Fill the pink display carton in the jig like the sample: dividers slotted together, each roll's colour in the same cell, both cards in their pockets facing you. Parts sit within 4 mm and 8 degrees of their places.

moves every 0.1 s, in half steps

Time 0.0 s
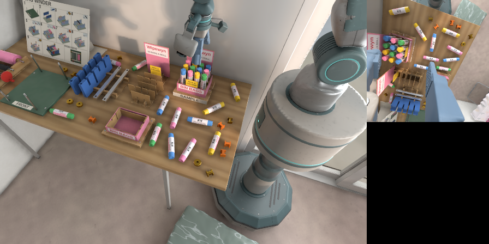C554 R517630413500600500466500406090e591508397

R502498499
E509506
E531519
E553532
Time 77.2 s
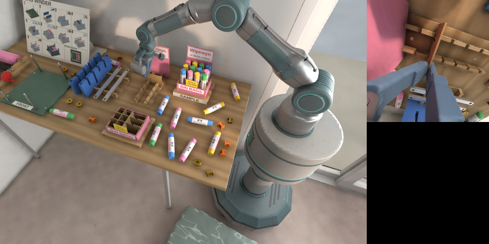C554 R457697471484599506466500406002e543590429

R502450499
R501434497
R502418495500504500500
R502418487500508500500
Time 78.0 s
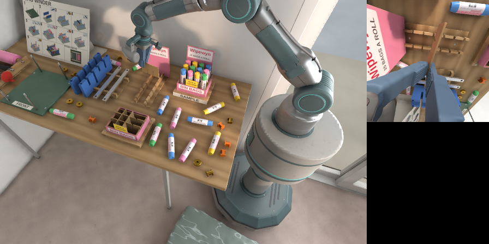C554 R457675462485598509448500415002e549578421

R503496428500546500500
R502496429500546500500
R502496429500548500500
R502496429500548500500
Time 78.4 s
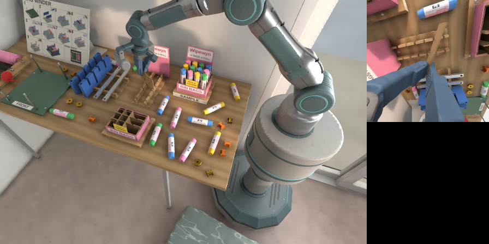C554 R457675447489598514422500437002e548575412

R502496427499548502500
R501496426499548502500
R503496424500550500500
R503496423498552499500
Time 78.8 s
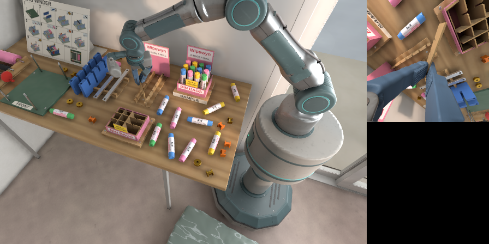C554 R457674431494598517405500469001e547574404

R503496421498552499500
R501496420500552500500
R502496420500554500500
R502500422500552500500
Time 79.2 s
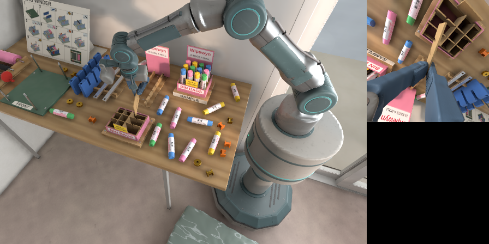C554 R457674414501598518400500507001e545576396

R503510436498544500500
R504522451498534500500
R503524472499520502500
R503522489
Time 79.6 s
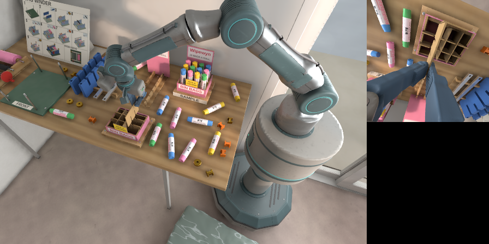C554 R457678403505598517405499532001e542579391

R504512499500502500500
hold
hold
hold
hold
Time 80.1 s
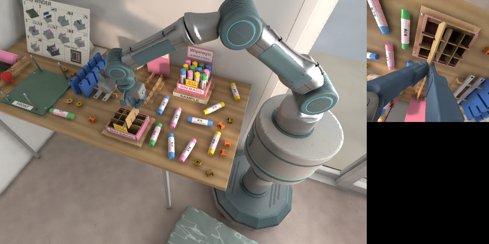C554 R457680403506598517406500533001e541580391

hold
hold
hold
hold
R501498504
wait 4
R504500501501500502500
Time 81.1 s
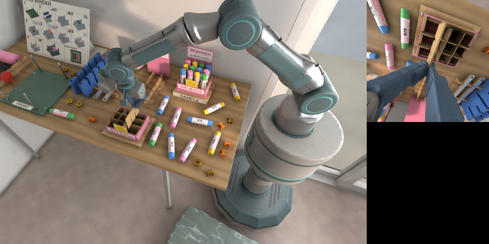C554 R457680403506598517406500533001e541580391

R504504501501502504500
R504508501
R503508501
R503510501
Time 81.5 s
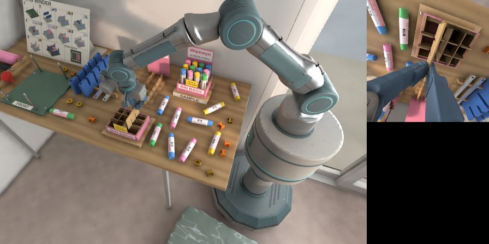C554 R457682403504598518406498534001e541580391

R503508501
R503508501
R503508501
R503508501
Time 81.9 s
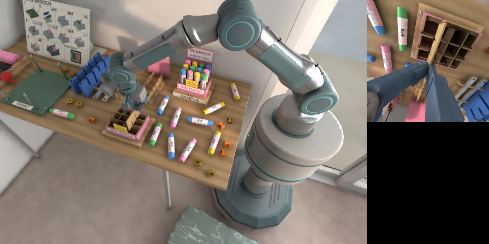C554 R457685403504598518406498534001e541581391

R503508501
R504508501
R504508501
R503508501
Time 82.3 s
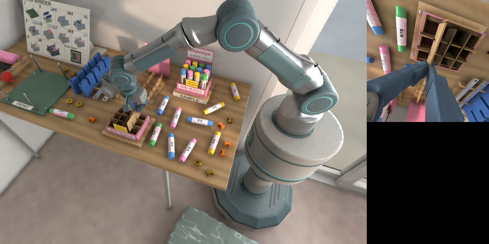C554 R457687403504598518406498534001e540581391

R503508501
R503508501
R503510501
R503498501
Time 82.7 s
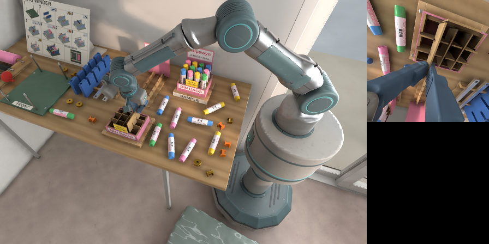C554 R457688403504598518406498534001e540582391

hold
hold
R503498501
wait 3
R503494501501500502500
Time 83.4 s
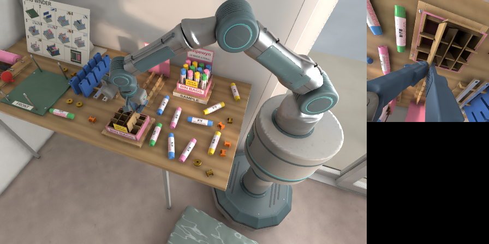C554 R457688403504598518406498534001e540582391

R502492499
hold
hold
R503502501
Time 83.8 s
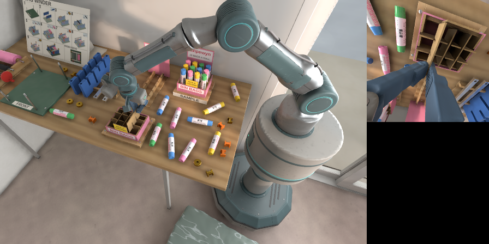C554 R457687403504598518406497534001e540581390

R503506501
R503508501
R503508501
R503508501
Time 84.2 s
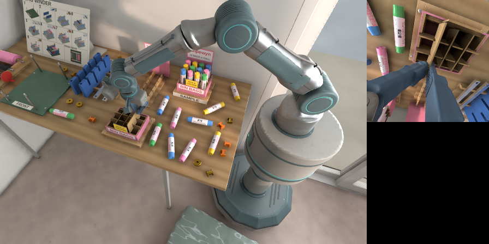C554 R457690403504598518406497534001e539582391

R503508501
R503508501
R503508501
R503508501
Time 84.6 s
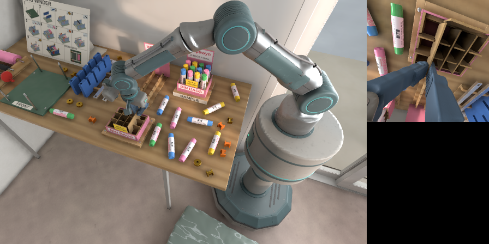C554 R457692403504598518406497534001e539583391

R503508501
R502508499
R502508499
R503508501
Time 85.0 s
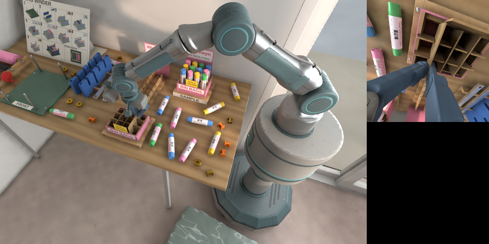C554 R457694403504598518406497534001e538584390

R504508501
R504508501
R503508501
R503508501
